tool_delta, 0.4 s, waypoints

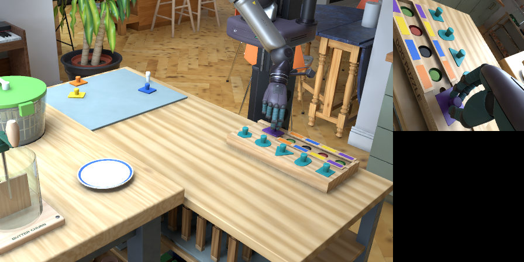R 293 688 1402, -7 100 -5, -16 -6 -99, 12, tips 14 31 124, 24 56 125, 6 59 125, -10 43 56, -22 42 51. Base. Camera 751, 2 46 89, 100 -4 0

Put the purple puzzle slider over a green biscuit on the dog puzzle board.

R509511503508506500488t500508498i500496499m500495498r500499500l501500501 B500500500
